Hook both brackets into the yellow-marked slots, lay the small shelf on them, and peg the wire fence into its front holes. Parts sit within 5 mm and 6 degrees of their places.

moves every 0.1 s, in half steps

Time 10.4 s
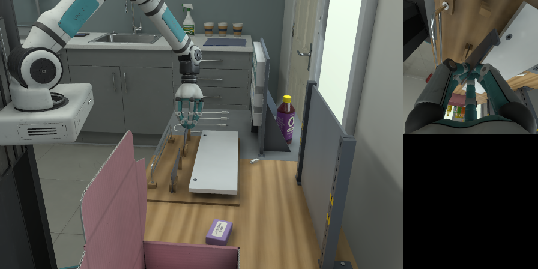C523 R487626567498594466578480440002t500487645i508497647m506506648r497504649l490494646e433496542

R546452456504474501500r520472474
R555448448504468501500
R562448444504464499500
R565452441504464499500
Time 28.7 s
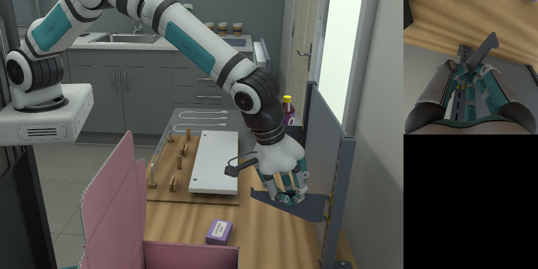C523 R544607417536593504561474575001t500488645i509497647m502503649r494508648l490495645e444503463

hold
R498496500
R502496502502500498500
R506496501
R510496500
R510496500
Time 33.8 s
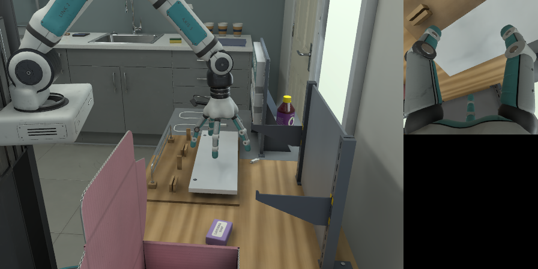C523 R514621517504600498600496502158t500410646i586472646m553573646r447573647l414472646e438487507

R498544597503516505500
R501544592503516504500
R500544578503514504500
R500542559503510504500
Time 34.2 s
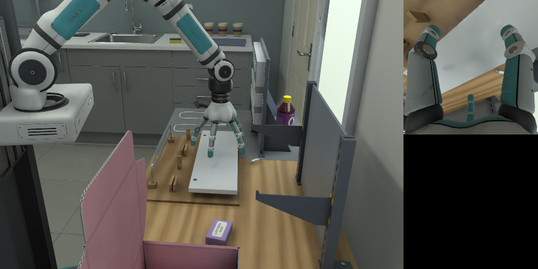C523 R514631536500600499600500491158t500410646i585472646m553573647r447573647l414472647e444494517

R501536533502506502500
R499528513
R496514501
R498502498
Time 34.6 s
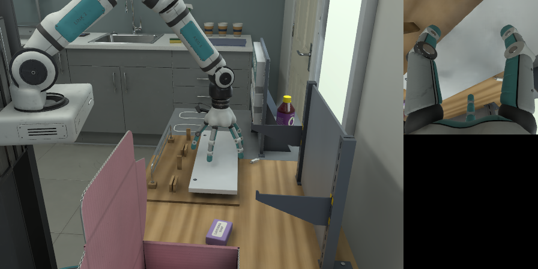C523 R514637539500600499599500489158t500410646i585472646m553573647r447573647l414472647e448499520

hold
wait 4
R499498494
hold
hold
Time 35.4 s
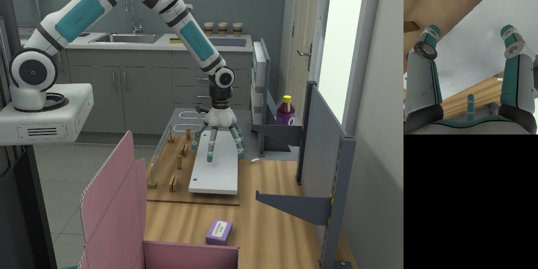C523 R514637539500600500599500489158t500410646i585472646m553573647r447573647l414472647e448498519

hold
Ri502500500l498500499
Ri509497496l491497496
Ri513496493l487496493
Ri518494489l482494489
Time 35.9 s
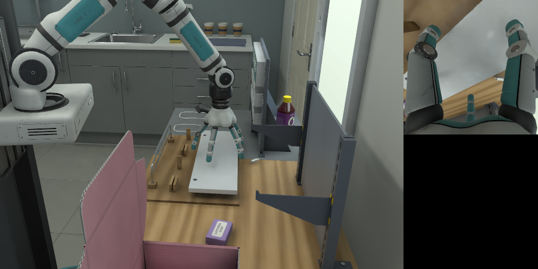C523 R514637539500600499599500489158t500410646i595469642m553573647r447573647l405469642e448498519

Ri513496492l484495489
Ri512496491l485495489
Ri509497492
hold
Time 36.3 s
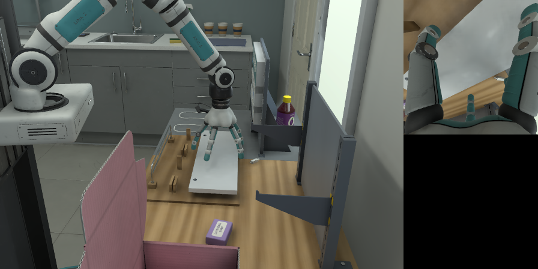C523 R514637539500600499599500489158t500410646i610464631m553573647r447573647l388464630e448498519

hold
R497510496
R499522494502500500500
R499526496
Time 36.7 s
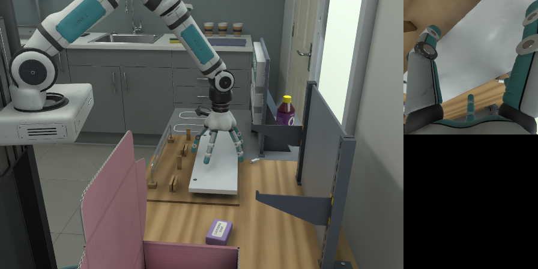C523 R514640538500600500599500489158t500410646i612464629m553573647r447573647l387463629e449500519

R499522496
R498520498
R500516498t500502500m499499500r501498500
R500510498t500505500m497496500r503496500
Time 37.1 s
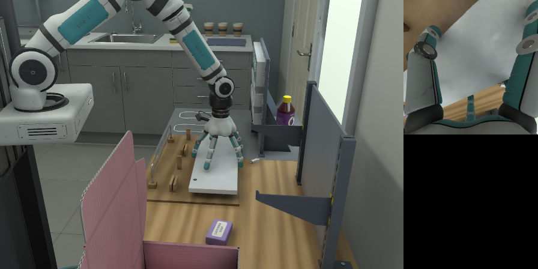C523 R514644538500600500599500489158t500411646i612464629m552572647r448572647l387463629e451503520

R498504498t500505500r503496500
R498500498t500500501m497496500r501498500
Rt500508503i499500501m497495502r504494502l501500500
Rt500524505i497501503m489483505r512483505l503501503
Rt500540503i495502504m481472505r520471505l506502505
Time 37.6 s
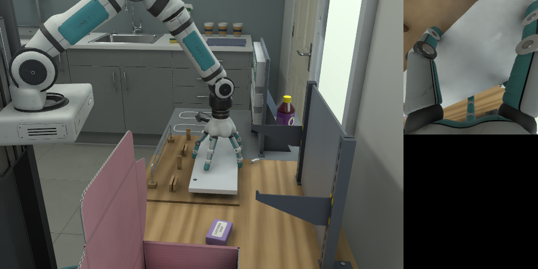C523 R514645538500600500599500489155t500414647i612464630m549569647r451569647l388464630e452503520

Rt500543502i494502505m479469504r521468504l506502505
Rt500543501i494502505m481467503r518467503l506502505
Ri494502505m484467503r516466503l506502505
Ri494502505m485466503r515465503l506502505
R500496498
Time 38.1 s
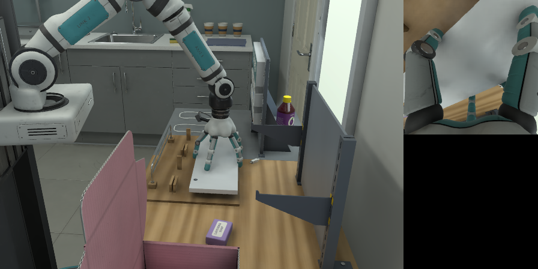C523 R514645538500600500599500489151t500415647i607465634m546569648r454569648l392465634e452503520

R500476498i494502505m486465503r514465503
R497450496
R496420491m487465503r513464503l506502505
R494398483
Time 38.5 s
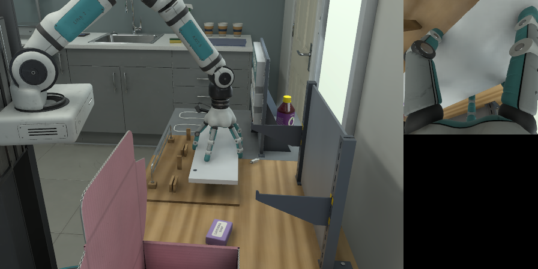C523 R513633537500600500599500489151t500415647i607465635m546569648r454569648l393465634e447497518

R494392471500498498500i494502505m488464503r512464503
R491398459m489464503l508503506
R491406447502498500500r511464503
R491410438502498500500
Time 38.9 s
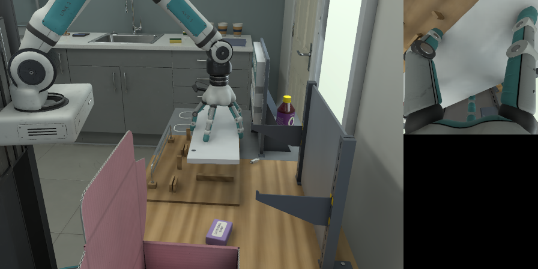C523 R512612528502600501600499491151t500415647i606465635m546568648r454569648l393465635e435486512

R500416431500498498500i493502505m490465503r510464503l507502505
R509422425500498498500
R522432420500498500500m491465503r508464503l506502505
R532442418498498500500
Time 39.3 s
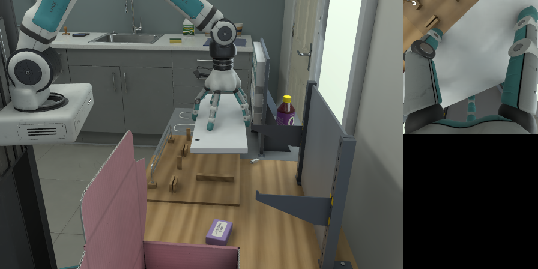C523 R515597511503600501600498493151t500415647i606465635m546568648r453568648l393465634e428480505

R544454417i494502505m493465503
R552464418498498500500r508464502l508503506
R560474416
R562482416498500500500i493503505m494465502r506464502
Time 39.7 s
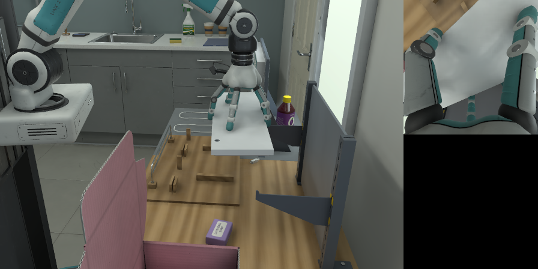C523 R528591493502600500600498494151t500414647i606465635m546568648r454568648l393465635e433483499

R563494418498502500500l506503505
R565504419
R566514423500504500500m496465502r505464502
R561522428500506500500
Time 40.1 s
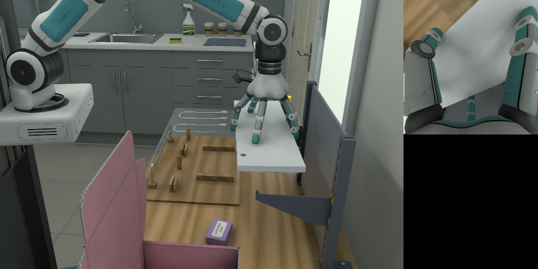C523 R542593476501600500600499492151t500414647i606465635m546568648r453568648l394465635e445493492

R553522440500504500500
R545518450500504500500m497465502r503464502l507503505
R531510463
R520506477500502500500
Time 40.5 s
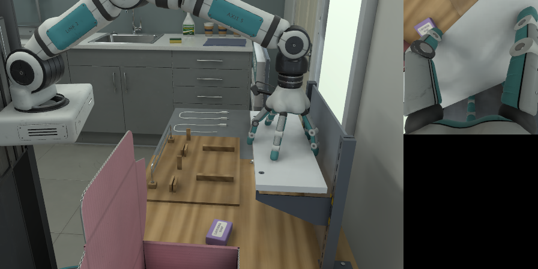C523 R551598466500600500599500489151t500414647i606465635m546568648r453568648l394465635e454505486

R508498490m499465502r502464502l506503505
hold
hold
hold
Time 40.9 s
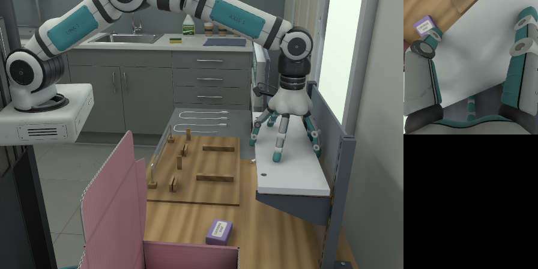C523 R552598465500600500599500489151t500414647i606465635m547568648r453568648l394465635e456507485

R498496500m500465502r501464502l506503505
hold
Rm501465501r500464501
hold
Rm502465501r499464501
hold
hold
R496494501m503465501r497464501
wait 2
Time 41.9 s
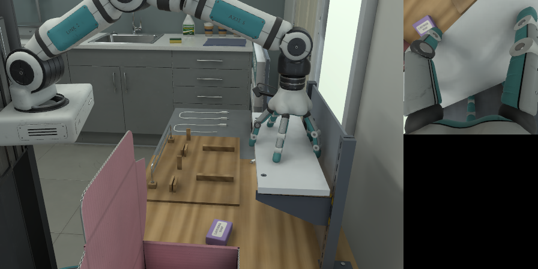C523 R552599466500600500599500489151t500414646i605465635m547567648r453567648l394465636e455507485

hold
R502494500500500502500m504465501r496464501
R505494497
R505500497
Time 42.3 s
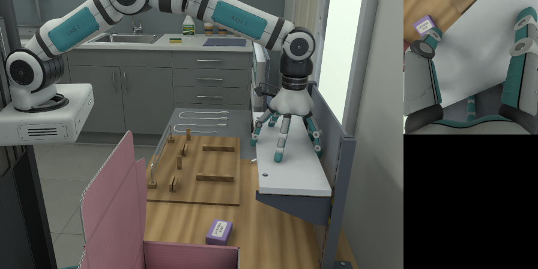C523 R553599465499600501599501489151t500414646i605465635m547567648r453567648l395465636e456508485

R502504498t500545502m505465500r495464500
R500504498
R498506500
R496506501
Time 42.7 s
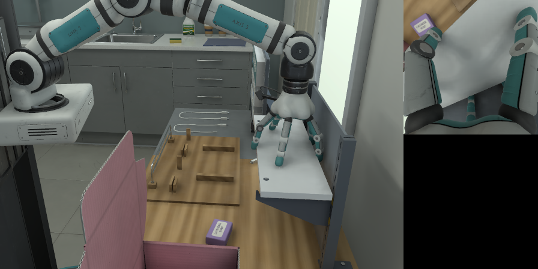C523 R553601465500600501599501489151t500413646i605465636m547567648r453567648l395465636e457510485

R496508501t500534504i496502503m502474502r498473502l502501502
R498504500t500511503i499501501m499493502r501493502l501501501
R498500500t500499500i501500500m501500500r499500500l500501500
R498496500m501501500r499501500l500501500
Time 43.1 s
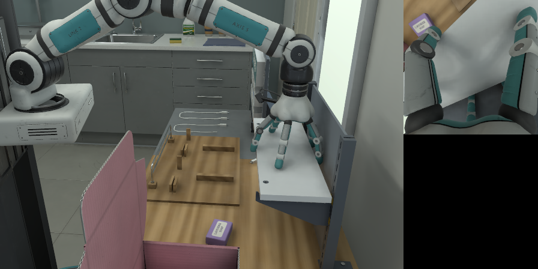C523 R553603465500600500599500489154t500411646i606465635m547568648r453569648l395465636e458510485

R496498501500500500500
Rt500500501i499500500m501500500r499500500l499499499
Rt500498500m502501500r498501500
Rt500496500m503501501r497501501
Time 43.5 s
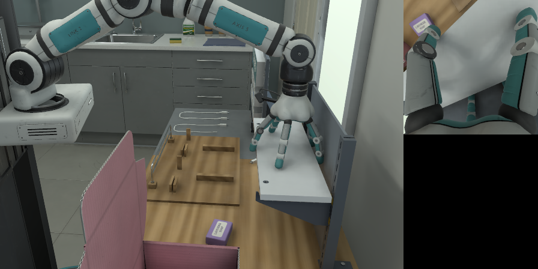C523 R553603465499600500599501489158t500409646i605465636m549570648r451571647l396466637e458510485

Rm502501501
Rt500499500l498499498
R498498498m499499500r501499500
R498488498
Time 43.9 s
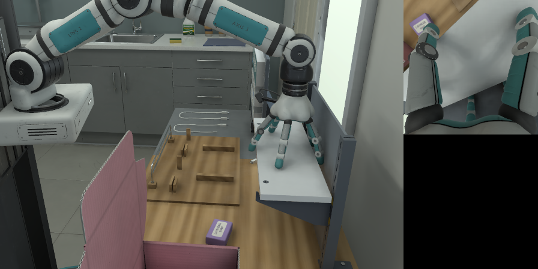C523 R553602465499600500599501489158t500407646i605465635m550571648r450571648l396466637e458510485

R496470499l497498498
R494460501l497499498
R493468504i501500500
R481478518t500506501i508498494m501500499r499499499l492498493
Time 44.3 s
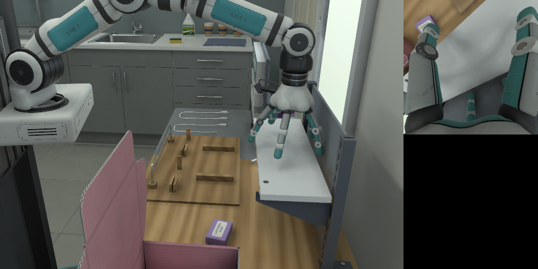C523 R552596466500600500599500489158t500408646i606465635m550570648r450570648l394465635e456507485

R463484536t500509501m499497499r501497499
R444486555t500511500m497494499r503494499
R428488568t500511499m495492499r505492499
R420490576t500509499m494492499r506492499
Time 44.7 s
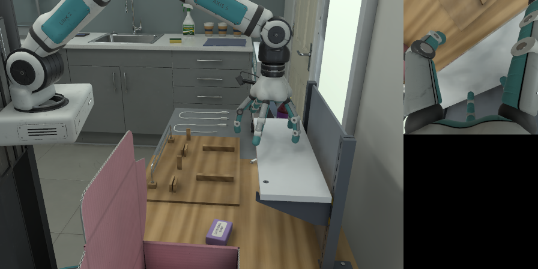C523 R539594478500600500599500489139t500422647i612463630m546563647r455562647l387463629e447495491

R418492578t500507500m494492500r506492500
R418496578t500506500m494492500r506492500
R418498576t500506500m494491500r506491500
R417502574t500507500m494491500r507491500
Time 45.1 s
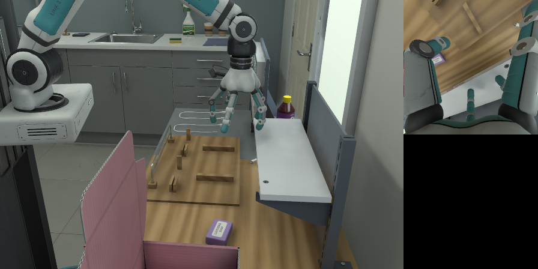C523 R522593496500600500599500489117t500431646i613463629m538552647r462552647l387463629e433483498

R417508574t500507500m493491500r507491500
R417514572t500508500m493491500r507491500
R417518570t500508500m493491500r507491500
R418524568t500508500m493491500r507490500
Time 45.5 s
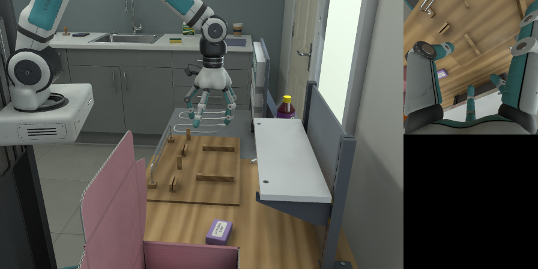C523 R504597512500600500599500489093t500440647i613463629m530542647r470542647l387463629e421477503

R418532566t500508500m493490497r507490497
R419538564502498500500t500509500m493490492r507490492
R419542562t500510500m493491490r506491489
R420546559t500510499m494492489r506491489
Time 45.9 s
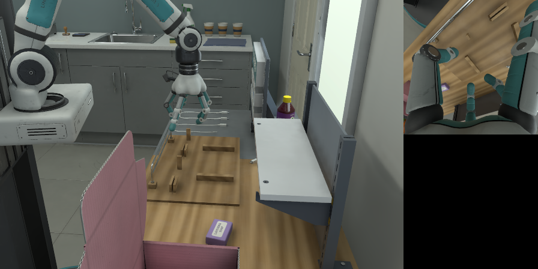C523 R486606526500600500599500490064t500452647i613463629m521529638r479529638l387463629e414474507

R420548559t500511495m494492493r506492493
R424552557t500511491m494492496r506492497
R425556554t500511488m494491499r506492499
R434554546500502500500t500510491m494491499r503495499
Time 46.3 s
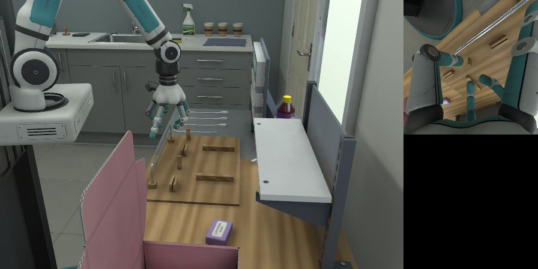C523 R470618539500600500599500490039t500466636i613463629m514520633r486520633l387463629e413474513

R447548538t500510495m497495500r503495500
R462542524t500508499m497496500r503496500
R480534512t500506500
R493522504t500505500
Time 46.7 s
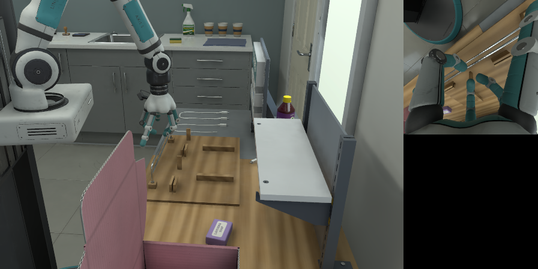C523 R463627544500600499599499489025t500476633i613463629m511515633r489515633l387463629e417477518

Rt500506500
R500500498t500502499m499499499r501498499
Rt500506496i498501502m497496496r504495496l502501502
Rt500501500i500500499m500500499r500499500l500501500
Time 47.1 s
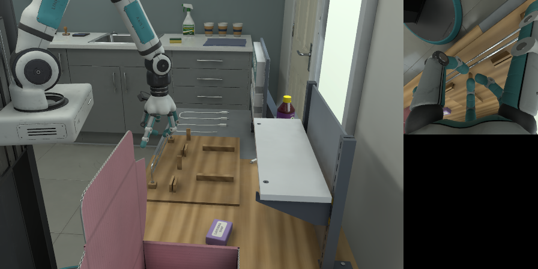C523 R464628544500600500599500489016t500482631i612464630m509512631r491512631l388463630e418477519

Rt500501501m501501501r499501501
Rl499500499
hold
Ri500500501
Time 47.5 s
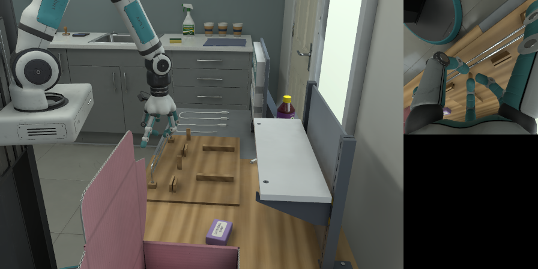C523 R464628544500600500599500489020t500482633i612463629m510514633r490514632l387464629e418477519

hold
R497498496i500500501
R499498496
R499500496
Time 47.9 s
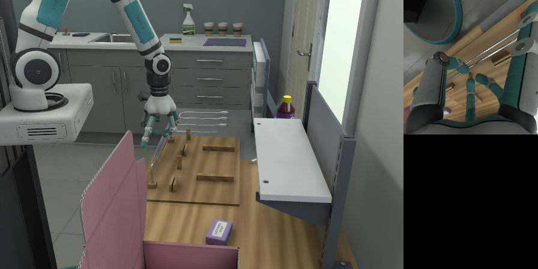C523 R464628544500600500599500489020t500482633i612464630m510514633r489514632l387464629e418477519

Ri501500499
hold
hold
R500514498i502499498
R500532498t500502500m499499500r501499500
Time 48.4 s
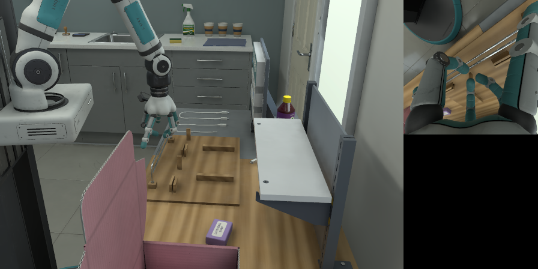C523 R464629544500600500599500489020t500482633i611464631m510514633r489514632l387464629e419478520

R500536498t500505500m497496500r503496500
R500528498t500505500
R499514496t500505500m497496500r503496500
Rt500505500m497496500r503496500
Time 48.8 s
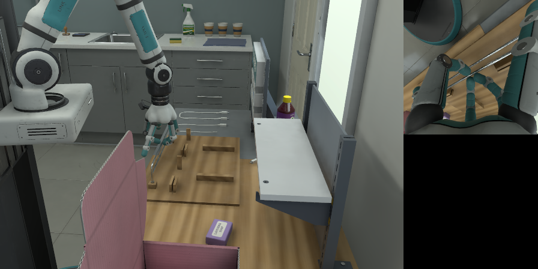C523 R464635544500600500599500489010t500487633i613463629m508510633r492510633l387464629e424481522

R498498498t500505500m497496500r503496500
Rt500505500m497496500r503496500
Rt500501500r502499500
Rt500502498i499500501m498498497r502498497l501500501
Rt500503496i496501504m497497495r503497495l506502505
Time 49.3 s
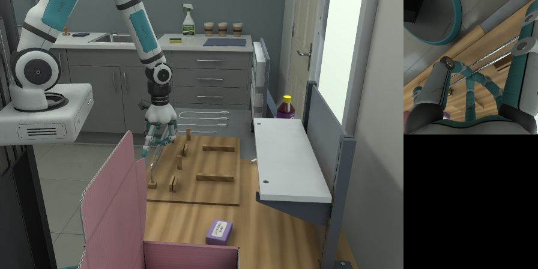C523 R464635544500600500599500489004t500491633i613463629m506508634r493508634l387464629e424481522

Ri493502506m497497496r503498496
Rt500504497i493503506r504497497l506502505
Ri494502505m497497498l506502505
Rt500503499i494502505l506502505
